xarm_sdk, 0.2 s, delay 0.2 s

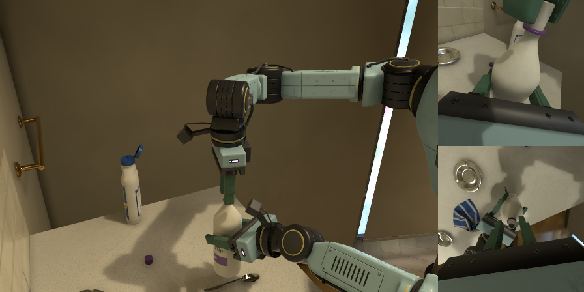R 470 -254 1168, 0 0 -100, -26 -96 0, 32. L 475 -270 1057, 39 -85 -34, -91 -42 2, 62. Camera 760 305 1588, -39 -81 -44, -90 44 0
right.set_servo_cartesian([470.3, -253.6, 1168.3, -179.8, 0.0, -15.3])
right.set_gripper_position(250)
left.set_servo_cartesian([474.9, -270.1, 1057.0, 177.1, -70.1, -62.2])
left.set_gripper_position(481)

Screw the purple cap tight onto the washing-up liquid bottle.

right.set_servo_cartesian([470.2, -253.6, 1168.3, -179.8, -0.1, -15.3])
right.set_gripper_position(386)
left.set_servo_cartesian([475.2, -269.3, 1058.8, 177.1, -70.3, -62.3])
left.set_gripper_position(405)
